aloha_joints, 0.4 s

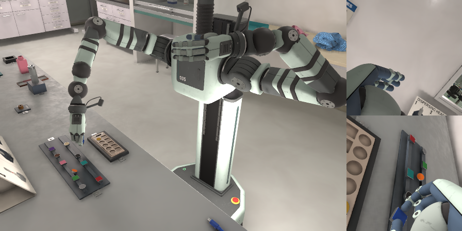R joints 120 36 38 98 24 -9 -79, 548 -184 39, 2 -16 -99, 62 78 -11, 8, tips 15 24 91, 15 52 92, 6 38 54, -8 36 48. L joints 152 88 83 131 45 -3 32, 420 214 479, 37 -93 -4, -93 -37 -2, 81, tips 13 10 103, 18 -89 104, 3 -89 105, -11 -90 102. Torso joints 618. Base. Camera 926 651 670, -63 -58 -52, -68 73 0
[2.652, 1.527, 1.441, 2.282, 0.782, -0.051, 0.555, 1.00, 0.013, 0.010, 0.103, 0.018, -0.089, 0.104, 0.003, -0.089, 0.105, -0.011, -0.090, 0.102, 2.101, 0.631, 0.670, 1.712, 0.424, -0.151, -1.385, 0.10, 0.015, 0.024, 0.091, 0.015, 0.052, 0.092, 0.006, 0.038, 0.054, -0.008, 0.036, 0.048, 0.618, 0.000, 0.000, 0.000]

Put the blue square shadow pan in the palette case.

[2.652, 1.527, 1.441, 2.281, 0.782, -0.051, 0.555, 1.00, 0.013, 0.010, 0.103, 0.018, -0.089, 0.104, 0.003, -0.089, 0.105, -0.011, -0.090, 0.102, 2.164, 0.584, 0.676, 1.946, 0.596, 0.205, -1.016, 0.00, 0.015, 0.028, 0.089, 0.015, 0.047, 0.090, 0.006, 0.037, 0.054, -0.008, 0.036, 0.048, 0.618, 0.000, 0.000, 0.000]
